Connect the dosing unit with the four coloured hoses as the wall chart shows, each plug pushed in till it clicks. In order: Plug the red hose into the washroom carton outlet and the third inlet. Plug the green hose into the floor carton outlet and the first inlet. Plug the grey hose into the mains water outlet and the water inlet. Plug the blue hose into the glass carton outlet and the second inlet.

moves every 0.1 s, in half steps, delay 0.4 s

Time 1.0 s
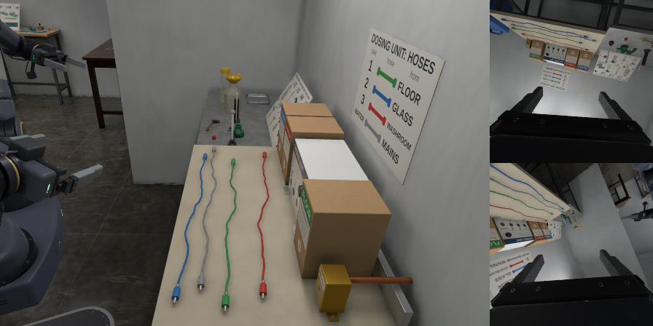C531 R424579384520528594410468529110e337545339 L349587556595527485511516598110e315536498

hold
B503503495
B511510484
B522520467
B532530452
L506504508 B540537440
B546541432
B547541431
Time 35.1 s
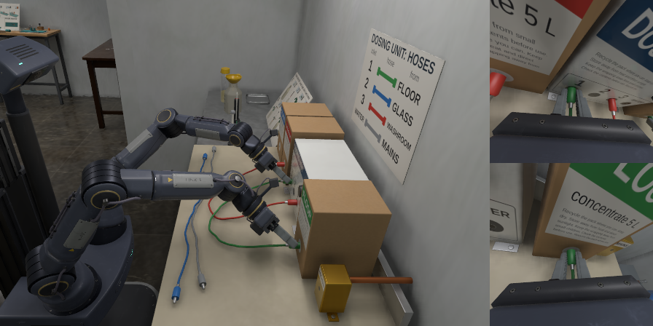C531 R540661417576555466500448415016e426611407 L544662495574562474503458409016e433634548

R498500500 L500498500
R494498500 L494498500
L494498500
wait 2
R496498500500498500521 L494498500500500500521
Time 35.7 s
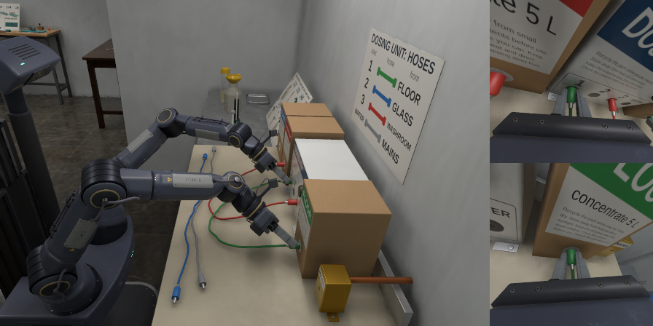C531 R540662417577554467500448415016e424610407 L544662495576560474503458409016e432634549

hold
hold
R494498500
hold
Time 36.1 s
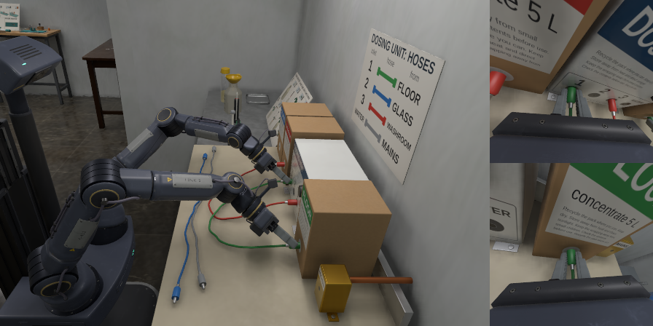C531 R540662417578554467501448415016e424610407 L544662495576559474502457410016e431633550

hold
hold
hold
hold
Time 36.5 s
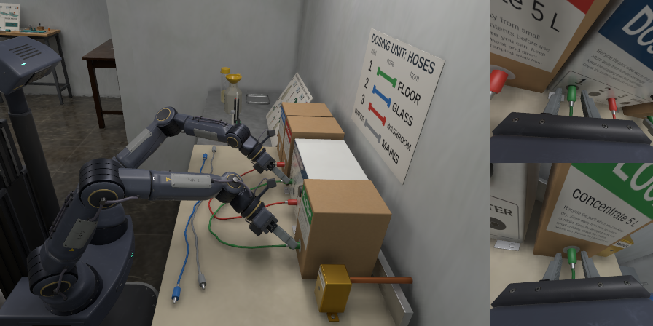C531 R539661417578554468501448415037e423610406 L543662495576559474503457410037e431633550

hold
hold
L500496498
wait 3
R482484499 L478482505
R464470496502502500500 L456466512
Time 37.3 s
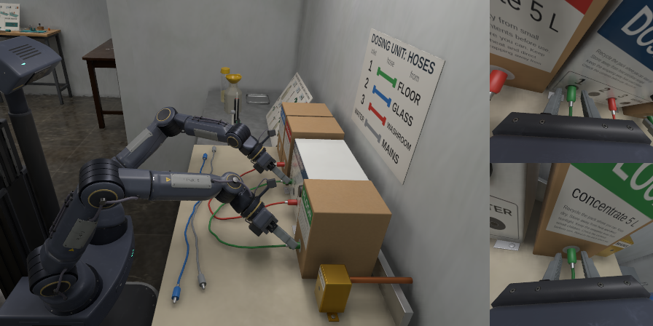C531 R539662417578554468501448415037e423610406 L544661495576559474503457410037e431633550

R444458492504506498500 L431456529502496500500
R437464489506512496500 L424462543502490504500
R439470485508520496500 L424470553504480506500
R443478482510528494500 L430478557506470508500e430450497
R447484482512530493500 L438486555508464510500
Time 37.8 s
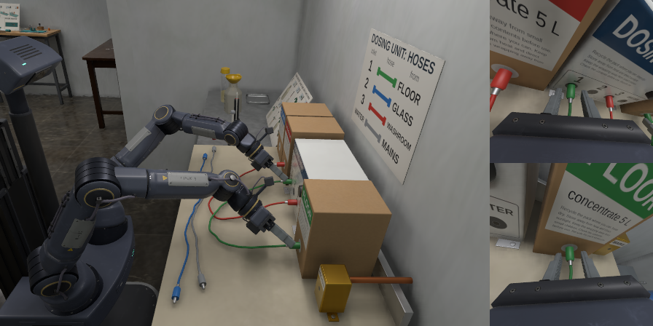C531 R535658417578554468500449414037e418607404 L538657497576559474503457410037e424628553

R451488484512530493500 L444490555508464510500
R453488484514530493500 L446492552510464510500
R453490484514532493500 L448494552510464510500
R455492484512530493500 L450494550508464508500
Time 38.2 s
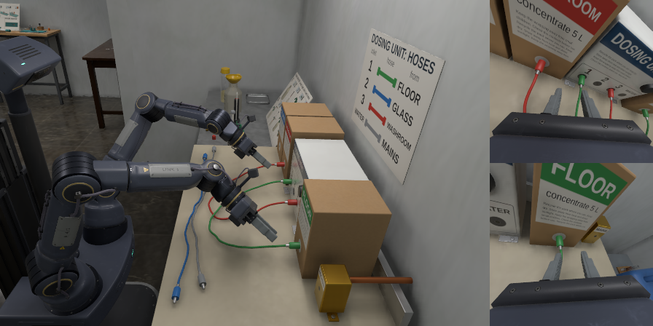C531 R523652414574553459485454413037e410603403 L523652508577563489519461410037e409618553

R455494484512530493500 L452496550508464508500
R453496486514530491500 L450498550508462510500
R455498484514532491500 L450496548508462510500
R455498484512532493500 L450498550508464510500
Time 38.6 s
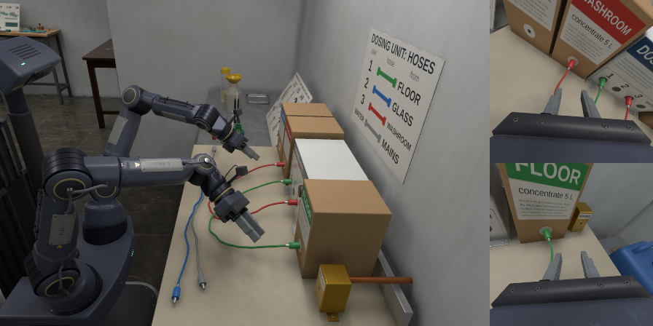C531 R513650411567554449464463414037e407602403 L513651519572568512544469416037e400611548

R455498484512530493500 L452500550510464510500
R455500486514530493500 L452500548510464510500
R455502486514530493500 L450500548508464510500
R455502484512530493500 L450502550508464510500e504502502
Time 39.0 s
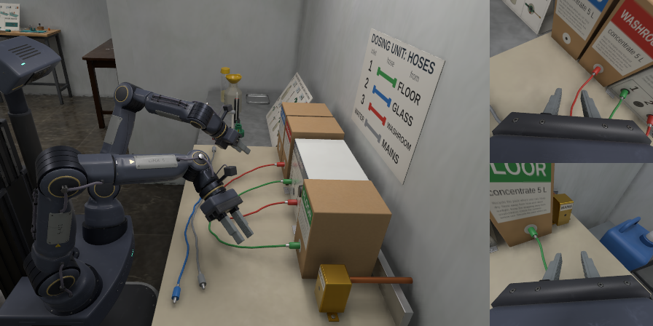C531 R505650408558555440444473421037e404601403 L503650529562571534566476429037e397608545

R453504484512530493500 L450504552508464508500
R451506484514532493500 L448506554510462510500
R451508484514532493500 L446504554510462510500
R451510482512530493500 L446508554508464510500
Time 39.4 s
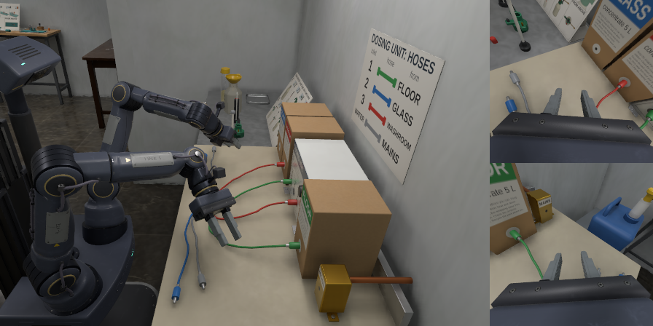C531 R496650405547559434428483433037e402600403 L493651540546572552583485446037e396607544

R447514482512530493500 L443512561508464508500
R447522480512528493500 L443518565508468508500
R453530482512524493500 L449524566506472506500
R471536485506514496500 L466532552504484504500
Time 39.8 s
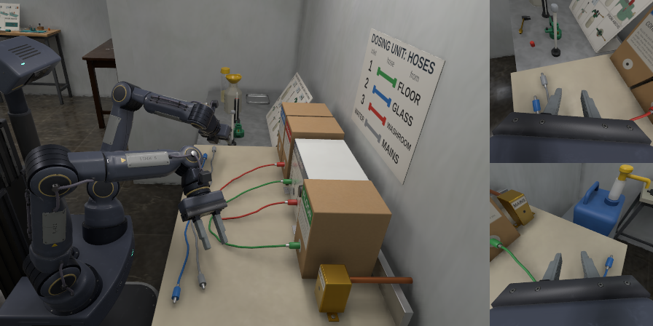C531 R486652402535563431414493449037e400600401 L483652551526570567595494469037e396608544

R490536490502506500500 L484536535
R500524494 L497524516
hold
hold
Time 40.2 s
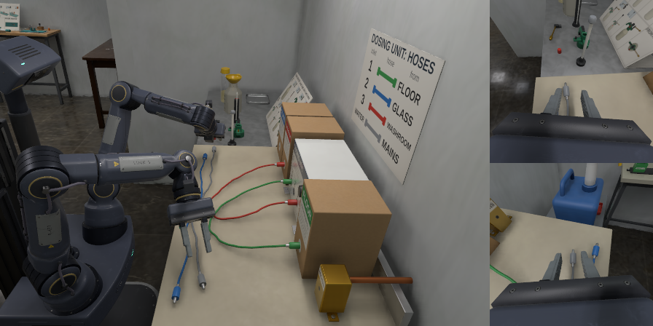C531 R476657398526567430406500466037e397599398 L473656564507567574600499490037e394607545

hold
R508510492500494500500 L502512500500502500500
R517522483500486500500 L504528502500504500500
R519538481500482500500 L506542506500506500500
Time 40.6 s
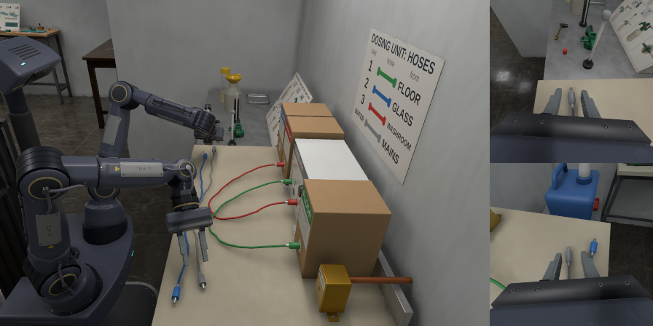C531 R476661397525567430406500467037e398599399 L472661567507567574600500491037e394607545

R513544485500482498500 L504544508500506500500
R506540490 L500538506
R502528494 L500524502e506508510
R500516498 L500512500e504506510
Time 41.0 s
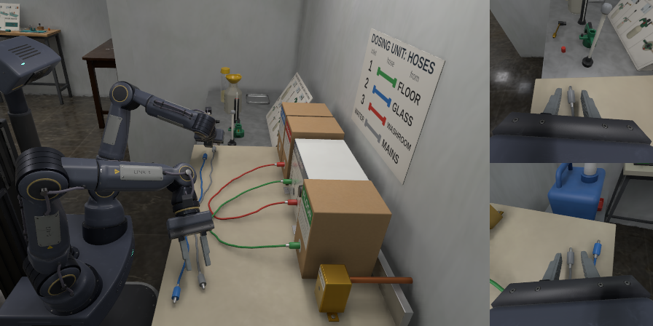C531 R479665395530567432409500460037e398600397 L473665568508567574599500489037e395608546

hold
L498498498
R498498498500498500463 L498498498500500500463
L498498498
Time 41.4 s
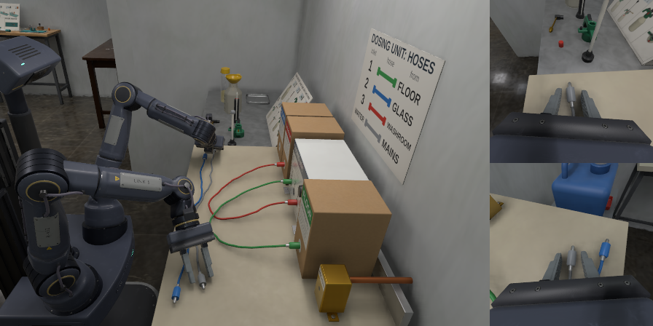C531 R480672394533567433410500455037e399600397 L473672569510567574599500487037e396609547

R498498500
hold
hold
hold
hold
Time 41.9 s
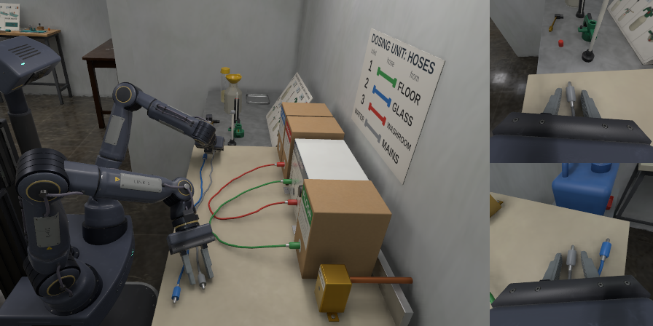C531 R480672394534567434411500455022e399600397 L473672569510567574599500487028e396609548

hold
R496480498 L495474486
R494462496500496500500 L497450468500504500500
R502448492500486500500 L507438438500514500500
R514446489500476500500 L520446413500526500500
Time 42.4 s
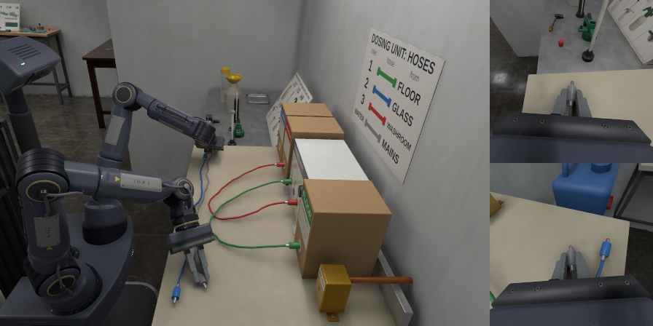C531 R480672394534567434411500455016e399600397 L473672569510567574599500487016e396609548

R527450487500472500500 L533456394500534500500
R535458484500470500500 L539466392500538500500
R543468484500468500500 L545474390500540500500
R545476484500470498500 L543480396500540498500e534508494
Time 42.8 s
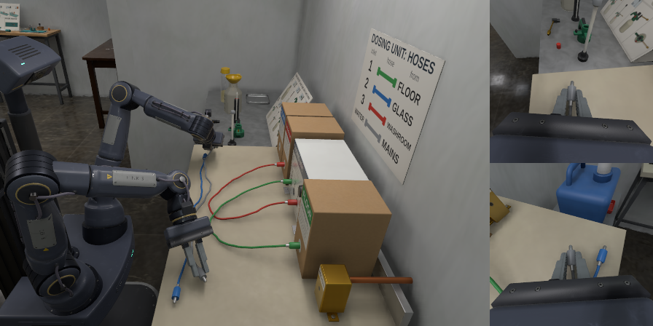C531 R481663393540567437415500447016e393599392 L475662557517567572597500477016e394607545

R547482484500470498500 L545484396500542498500
R545486486500470500500 L544490402500540500500
R546490488500468500500 L546490400500542500500
R544494490500470500500 L544492402498542500500
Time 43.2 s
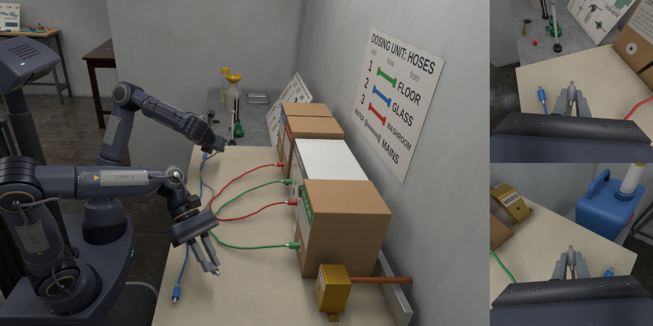C531 R490656390552567447429500430016e390600388 L484656535536567565588500452016e400608542

R546496490500470498500 L544494404498542498500e542514488
R546498492500470500500 L546496402500540498500e548518488
R546500492500470500500 L548498402500540500500
R546502492500468500500 L548498400500542500500
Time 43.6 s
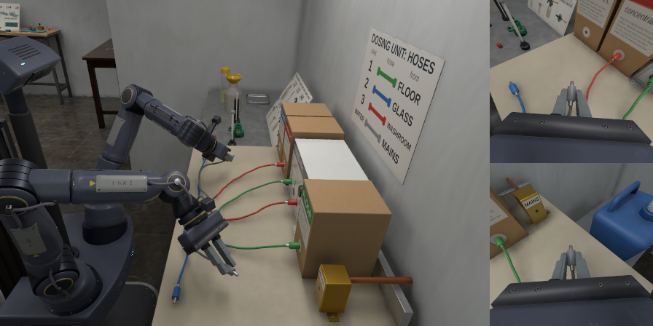C531 R499654387562567459445500416016e390600386 L493654515553567552570500429016e407609540

R546502492500468498500 L548502400500542500500
R548504492500470498500 L552504398500542498500
R550508494500470500500 L555506393498540498500e561534469
R550510494500470500500 L557508395498540498500e563538465
